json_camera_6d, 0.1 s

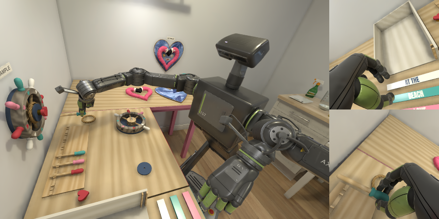R -450 17 801, -31 84 45, -35 -54 76, 13, tips 15 32 124, 24 59 126, 7 61 125, -10 42 56, -22 42 51. L 121 232 386, -15 84 52, 80 -20 56, 28, tips 15 -25 124, 23 -69 125, 6 -68 125, -10 -40 66, -21 -39 60. Base. Camera 609, 15 -84 -52
{"right": {"position": [-0.450, 0.017, 0.801], "rotation": [-0.883, -0.077, -0.462, -0.352, -0.541, 0.764], "gripper": 0.013, "thumb": [0.015, 0.032, 0.124], "index": [0.024, 0.059, 0.126], "middle": [0.007, 0.061, 0.125], "ring": [-0.010, 0.042, 0.056], "little": [-0.022, 0.042, 0.051]}, "left": {"position": [0.121, 0.232, 0.386], "rotation": [-0.575, -0.503, 0.646, 0.804, -0.201, 0.559], "gripper": 0.028, "thumb": [0.015, -0.025, 0.124], "index": [0.023, -0.069, 0.125], "middle": [0.006, -0.068, 0.125], "ring": [-0.010, -0.040, 0.066], "little": [-0.021, -0.039, 0.060]}, "base": [0.000, 0.000, 0.000]}

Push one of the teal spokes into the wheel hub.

{"right": {"position": [-0.451, 0.018, 0.801], "rotation": [-0.883, -0.078, -0.463, -0.352, -0.541, 0.764], "gripper": 0.000, "thumb": [0.017, 0.050, 0.119], "index": [0.022, 0.048, 0.122], "middle": [0.006, 0.054, 0.122], "ring": [-0.011, 0.042, 0.056], "little": [-0.021, 0.042, 0.051]}, "left": {"position": [0.120, 0.232, 0.386], "rotation": [-0.575, -0.502, 0.646, 0.804, -0.200, 0.560], "gripper": 0.028, "thumb": [0.015, -0.026, 0.124], "index": [0.024, -0.069, 0.125], "middle": [0.006, -0.068, 0.125], "ring": [-0.010, -0.040, 0.066], "little": [-0.021, -0.039, 0.060]}, "base": [-0.001, 0.002, -0.007]}
